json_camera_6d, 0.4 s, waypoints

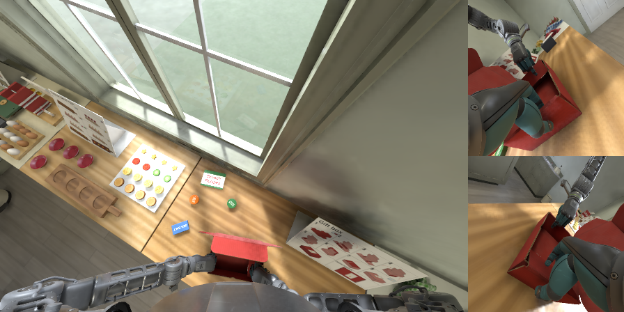R 121 538 746, 6 14 99, -96 -25 10, 29, tips 15 16 124, 15 77 126, 6 43 74, -10 40 66. L -111 506 781, 16 18 97, -98 -8 17, 0, tips 15 -33 124, 17 -52 125, 7 -45 63, -10 -43 55. Base. Head 0 69. Camera 963, 0 -36 -93
{"right": {"position": [0.121, 0.538, 0.746], "rotation": [-0.257, 0.959, -0.116, -0.964, -0.247, 0.095], "gripper": 0.029, "thumb": [0.015, 0.016, 0.124], "index": [0.015, 0.077, 0.126], "middle": [0.006, 0.043, 0.074], "ring": [-0.010, 0.040, 0.066]}, "left": {"position": [-0.111, 0.506, 0.781], "rotation": [-0.108, 0.981, -0.161, -0.982, -0.080, 0.174], "gripper": 0.000, "thumb": [0.015, -0.033, 0.124], "index": [0.017, -0.052, 0.125], "middle": [0.007, -0.045, 0.063], "ring": [-0.010, -0.043, 0.055]}, "base": [0.000, 0.000, 0.000], "head": [0.000, 1.199]}

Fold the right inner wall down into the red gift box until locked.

{"right": {"position": [0.121, 0.539, 0.750], "rotation": [-0.219, 0.967, -0.129, -0.962, -0.191, 0.196], "gripper": 0.023, "thumb": [0.015, 0.023, 0.124], "index": [0.016, 0.077, 0.125], "middle": [0.005, 0.043, 0.074], "ring": [-0.010, 0.040, 0.066]}, "left": {"position": [-0.114, 0.507, 0.787], "rotation": [-0.110, 0.981, -0.160, -0.982, -0.082, 0.172], "gripper": 0.000, "thumb": [0.018, -0.053, 0.117], "index": [0.020, -0.033, 0.116], "middle": [0.007, -0.045, 0.064], "ring": [-0.010, -0.043, 0.056]}, "base": [0.000, 0.000, 0.000], "head": [0.000, 1.198]}
